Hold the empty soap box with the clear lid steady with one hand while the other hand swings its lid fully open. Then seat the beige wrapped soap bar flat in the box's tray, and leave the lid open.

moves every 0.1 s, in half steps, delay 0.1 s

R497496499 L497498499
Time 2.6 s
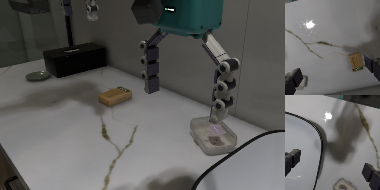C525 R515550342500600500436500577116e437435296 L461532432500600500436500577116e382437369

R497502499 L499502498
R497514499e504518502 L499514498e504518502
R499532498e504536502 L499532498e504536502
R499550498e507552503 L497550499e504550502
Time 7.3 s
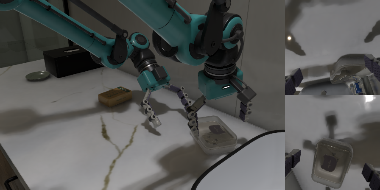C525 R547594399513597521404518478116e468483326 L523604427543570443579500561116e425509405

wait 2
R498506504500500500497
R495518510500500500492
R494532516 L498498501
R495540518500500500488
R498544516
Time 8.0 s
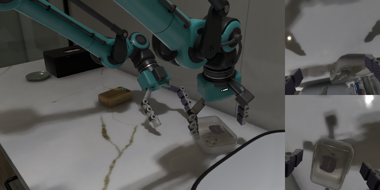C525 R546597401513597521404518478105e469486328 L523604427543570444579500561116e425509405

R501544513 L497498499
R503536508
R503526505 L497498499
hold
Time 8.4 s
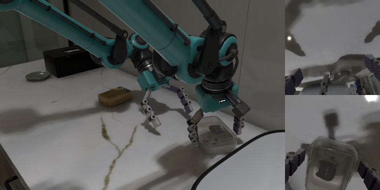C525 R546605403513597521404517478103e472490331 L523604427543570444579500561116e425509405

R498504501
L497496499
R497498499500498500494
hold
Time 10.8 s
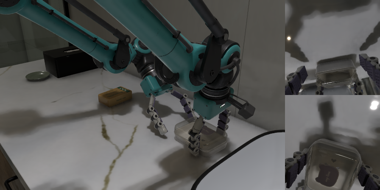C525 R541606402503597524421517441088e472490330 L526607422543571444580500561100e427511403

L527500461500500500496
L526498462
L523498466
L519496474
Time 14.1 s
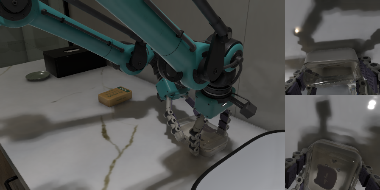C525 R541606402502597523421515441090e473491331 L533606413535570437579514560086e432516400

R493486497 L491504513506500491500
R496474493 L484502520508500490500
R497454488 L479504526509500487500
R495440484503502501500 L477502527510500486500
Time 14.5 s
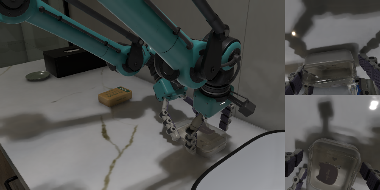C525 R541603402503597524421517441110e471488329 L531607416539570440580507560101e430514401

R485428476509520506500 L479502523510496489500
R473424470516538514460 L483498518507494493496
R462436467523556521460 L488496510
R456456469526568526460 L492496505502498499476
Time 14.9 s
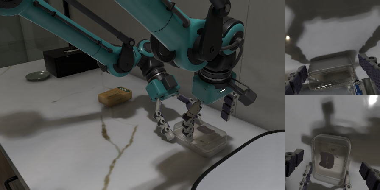C525 R537591397502595531411516457092e466479322 L528607419544571444578500562101e428510402

R455476474531574525460 L497498502
R453490478531578523463
R453502483531580515500
R454510487531580508487
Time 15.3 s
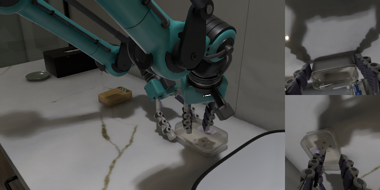C525 R530589393507589545400507502031e460472316 L528607419544571445578500562087e428510402

R454520492530582502500
R453526494528582496489
R456532498528582492500
R458538501527580490492
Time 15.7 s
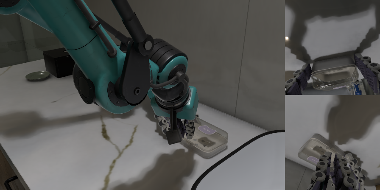C525 R523594392532580551413504549007e455470317 L528607419544571445578500562087e428510402

R473548510524574489500
R491554520521562489500
R509546525515542493500
R521530525
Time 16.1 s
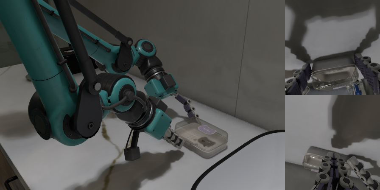C525 R520603395555571544436501577000e456478331 L528607419544571445578500562087e428510402

R522514519
R519504514
R513494509
R509486506
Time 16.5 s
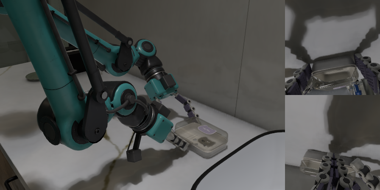C525 R524605398556571543439500579000e457481333 L528607419544571445578500562087e428510402

R508478505
R509470506
R515458512 L499498498500500500500
R523446516
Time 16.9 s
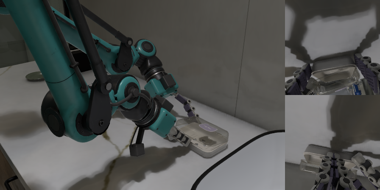C525 R525601399556571543439500579000e456478331 L528607420544571445578500563087e428510402

R532436524
R541430531 L498498497
R542438532500500500500
R541450531499500503500
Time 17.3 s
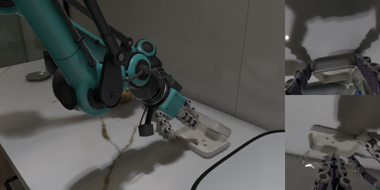C525 R532590404556571542439500580000e453473326 L528607419544571445578500562086e428510402

R529468522
R516482511498500501500
hold
hold
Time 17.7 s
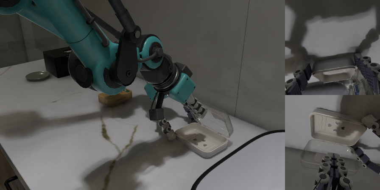C525 R535587407555573542439500580000e453473325 L528607419544571444578501562086e428510402

hold
L497498502500502500516
L493498507500506500500
L484496523
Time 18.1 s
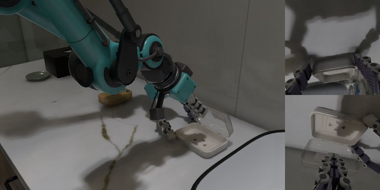C525 R535587407555573542439500580000e453473325 L528607420543571444579501561097e428511402

L472490535502502499503
L465476534
L460464523500500500460
L460456497500500500460
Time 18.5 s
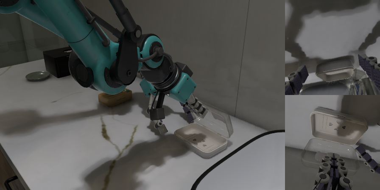C525 R535587407555573542439500580000e453473325 L523605425543571444579500561087e425509404

L462454470500500500460
L470464450500500500462
L485476440
L504492443
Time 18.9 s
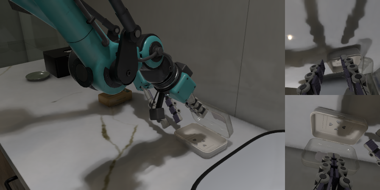C525 R535587407555573542439500580000e453473325 L518599419543571444579500561024e422499401

L516504451
L518514462
L516520473
L510518482
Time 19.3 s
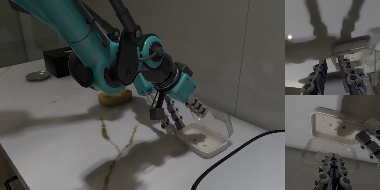C525 R535587407555573542439500580000e453473325 L521601412543571444579500561024e424499398

R500496500 L505512492500500500476
R505494504 L501506497
R515492512499500503500 L499502498
R533488526496500505500
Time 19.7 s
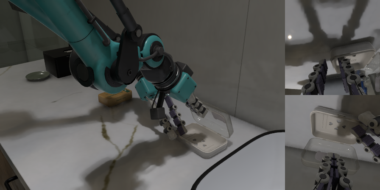C525 R537586408554573541439500580000e453473325 L521603411543571444579500561004e425501398

R551490538494500509500
R569500551492500510500
R576514558491500513500
R571532554491500513500
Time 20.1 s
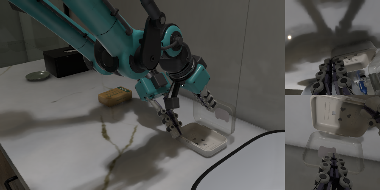C525 R547587415550578538439500580000e459479329 L521603411543571444579500561003e425501398

R560544545491500513500
R545554533490500511500
R532556524490500511500
R520552516492500510500
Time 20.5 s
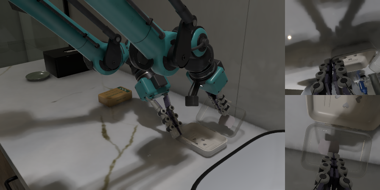C525 R556596422544583533439500580000e467490336 L521603411543571444580500561003e425500398

R510544508494500509500
R504532502495500508500
R500524500
hold
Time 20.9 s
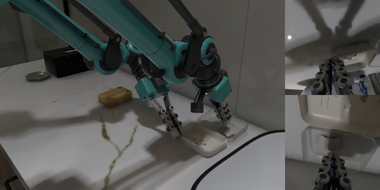C525 R557602423540586531439500580000e470495339 L521603411543571444580500561003e425500398

hold
hold
hold
L499498498500500500516
hold
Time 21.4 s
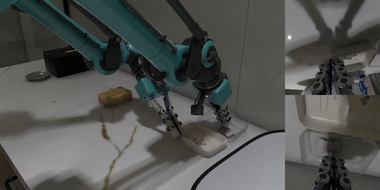C525 R557603423540586531439500580000e470496339 L521603411543571444579500561003e425500398

hold
hold
R497494499 L497492499
R496482498 L493474507
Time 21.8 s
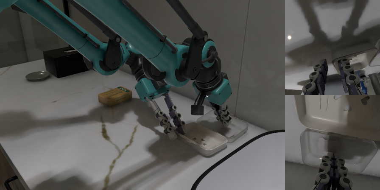C525 R557603423540586531439500580000e470496339 L521603411543571444579500561022e425500398

R492466495 L484450520500500500515
R486442490 L467424541499496503500
R481422486 L449408564500488507529
R478412481498498501500 L434418586501468516500
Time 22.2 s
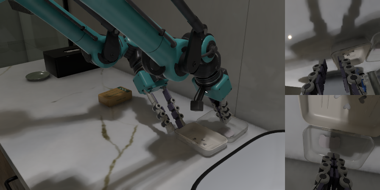C525 R556598422540586531439500580000e467491336 L518595415543571444579501562045e420494398

R474412474498496501518 L425440598502448525511
R468428458497488502500 L426460603503432531500
R461446440495480503535 L427474602504426536512
R457464426493472504500 L428480599505424537500
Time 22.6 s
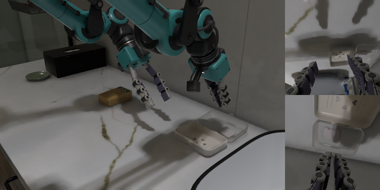C525 R551584418538587531436500577025e462481329 L506585432547578458557510582066e409483397

R454476418492468505519 L429484596503422538511
R455484415490466507500 L430486595503422538500
R455490415490464507525 L430488595505422537511
R455492415490464507500 L432490594505422537500
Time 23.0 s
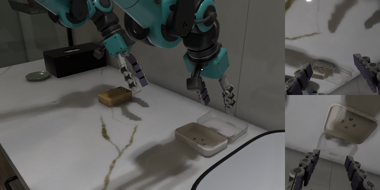C525 R544581404530590533423502564057e458473320 L495583448542588479513516598088e403478395

R455494415490464507525 L431490592506422539511
R454494413490464507500 L431494592506422539500
R454494413491464508526 L429498593506424539511
R454494413489464509500 L431514592505424537500
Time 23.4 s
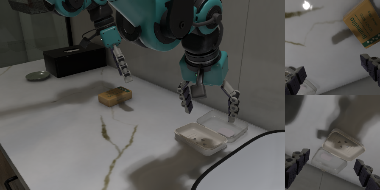C525 R536580390520592533411502546093e454468313 L483582464527596497466512593108e401477396

R456494417490466507516 L437528586504430536500
R463496431492472505500 L454544561503450527500
R472496449493480504500 L474550533503472515500
R484496468495488503500 L489538512
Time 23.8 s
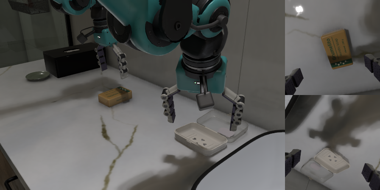C525 R529580376509595531404501528116e451465307 L473589477508600505433501574116e405483402

L497520502
hold
hold
hold
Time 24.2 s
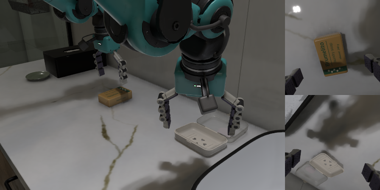C525 R528580374508595530403500525116e451464306 L473592478507600506432500573116e405484402

hold
hold
L503510501500500500477
L504524502500500500466
L504540502
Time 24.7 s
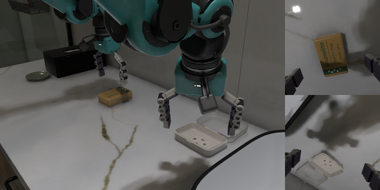C525 R528580374508595530403500525116e451464306 L473593478506600506432500573108e406486403

L503548501500500500472
L500542500
L500530500
hold
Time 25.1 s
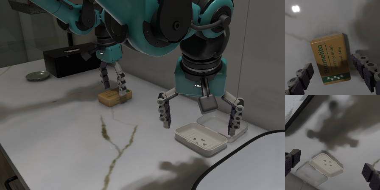C525 R528580374508595530403500525116e451464306 L474601478506600506432500573080e408489405

L499506498
hold
L499498498500500500492
L499496498
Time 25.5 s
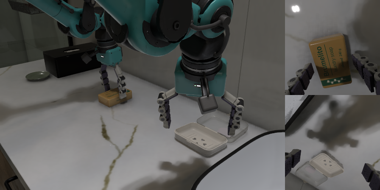C525 R528580374508595530403500525116e451464306 L474602478506600506432500573080e408490406

hold
hold
L499496498500500500487
hold
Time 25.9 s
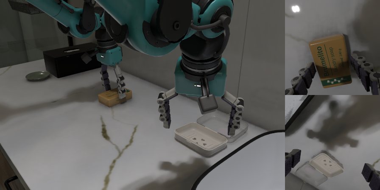C525 R528580374508595530403500525116e451464306 L474602478506600506432500573066e409490406

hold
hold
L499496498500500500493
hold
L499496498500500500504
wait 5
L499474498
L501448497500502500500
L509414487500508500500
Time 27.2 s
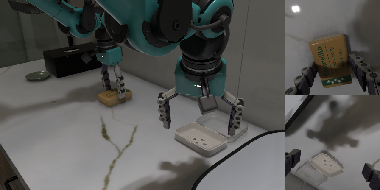C525 R528580375508595530403500525116e451464306 L474601478506600506432500573066e408489405

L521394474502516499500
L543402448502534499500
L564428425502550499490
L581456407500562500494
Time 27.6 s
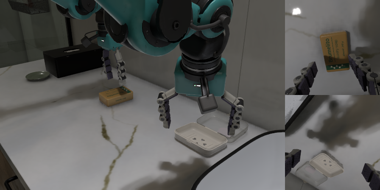C525 R528579374508595530403500525116e451464306 L478585473507600505442500581060e406482398

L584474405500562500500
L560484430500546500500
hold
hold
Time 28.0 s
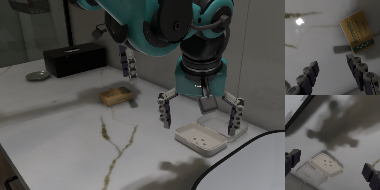C525 R528580374508595530403500525116e451464307 L491581460508600503470499595059e410481393

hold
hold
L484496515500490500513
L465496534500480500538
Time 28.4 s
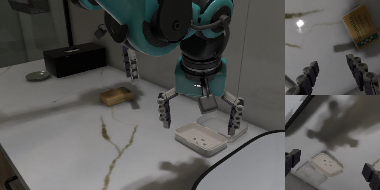C525 R528580374508595530403500525116e451464306 L491581459508600503471500596059e409481394

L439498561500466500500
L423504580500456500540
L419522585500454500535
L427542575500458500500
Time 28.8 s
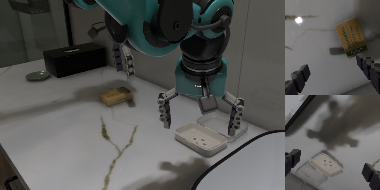C525 R528580374508595530403500525116e451464306 L482581469507600504453500588106e406481398

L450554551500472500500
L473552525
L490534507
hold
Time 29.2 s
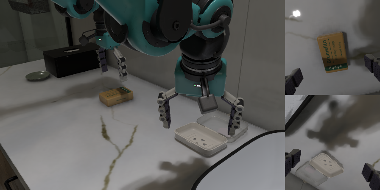C525 R528580374508595530403500525116e451464306 L474590478507600505440500580116e406485403

hold
L499498498
hold
hold
hold
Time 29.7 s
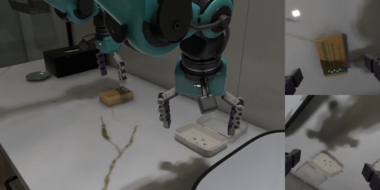C525 R528580374508595530403500525116e451464306 L474592478507600505440500580116e406485403

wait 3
L503510501500502500477
L507524503500504500466
L507540503500506500500
L504548502502504499464
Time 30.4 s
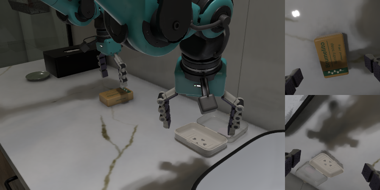C525 R528580374508595530403500525116e451464306 L475595478507600505441500581105e407487404

L500542500
L499530498
L499516498
hold
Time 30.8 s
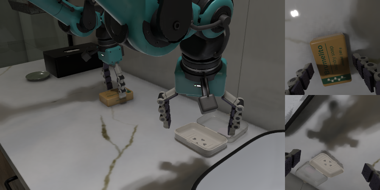C525 R528580374508595530403500525116e451464306 L475602478507600506442500582080e409490406

hold
L499496498500502500492
hold
hold
